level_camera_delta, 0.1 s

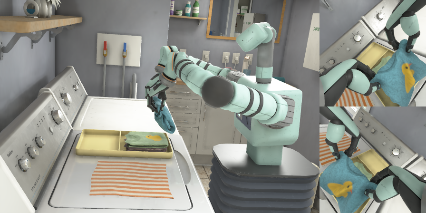R 14 345 1377, 28 95 -13, -93 24 -27, 7, tips 14 31 104, 17 51 105, 3 50 104. L 25 345 1263, 25 95 17, 97 -24 -9, 5, tips 14 -32 103, 18 -50 105, 4 -49 105. Base. Camera 529, 2 26 97, 100 -8 0

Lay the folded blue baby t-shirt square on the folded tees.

R496509499501500499493t500513495i500491496m500497499 L496508499501500499495t500487495i500509497m500504498 B500500500
